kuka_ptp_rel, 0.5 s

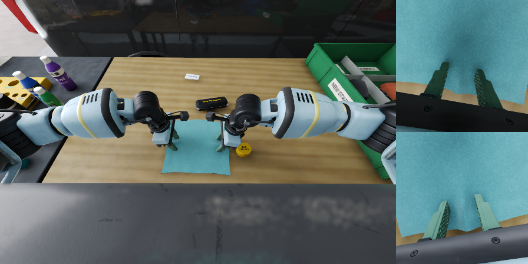R joints 96 36 -94 112 -105 68 -11, 422 -85 17, 1 24 -97, 100 -4 0, 41. L joints 90 37 -87 110 -105 73 -20, 428 92 17, -1 -24 -97, -100 5 0, 42. Torso joints 440. Base. Head 0 58. Camera 163 0 518, 53 0 -85, 0 -100 0

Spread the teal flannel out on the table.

R: PTP_REL {A1 -0.04, A2 0.10, A3 0.04, A4 0.09, A5 -0.03, A6 -0.13, A7 -0.06}
R: GRIP(31.1)
L: PTP_REL {A1 -0.05, A2 0.20, A3 0.06, A4 0.07, A5 0.11, A6 -0.09, A7 -0.23}
L: GRIP(29.3)
